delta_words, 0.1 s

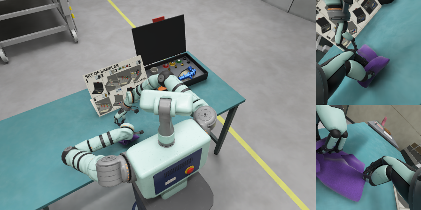R -239 1136 845, 3 99 -16, -92 -3 -39, 0, tips 14 37 102, 18 48 105, 4 47 104. L -173 1134 731, 13 99 -10, 41 -14 -90, 0, tips 13 -33 103, 18 -46 105, 3 -47 105. Base. Camera 1180, 0 75 66, 100 0 0

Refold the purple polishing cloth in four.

R left 2 up 2 near 1t501512495i499490496m500497499 L right 0 close 1t502485494i499510496m501505497 B500500500
